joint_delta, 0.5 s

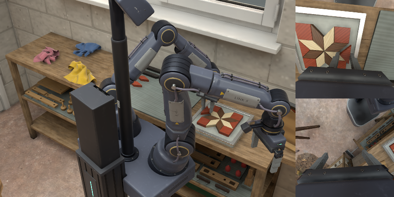R joints 47 -18 -5 108 -14 74 -24, 180 -473 301, -1 0 -100, 44 90 0, 110. L joints -32 57 -12 87 -11 45 44, 491 3 63, 0 0 -100, -20 98 0, 34. Torso joints 491. Base. Camera -657 -836 1174, 53 60 -60, 73 -68 -3

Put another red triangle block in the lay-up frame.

L504522500492501486502493 B500500500
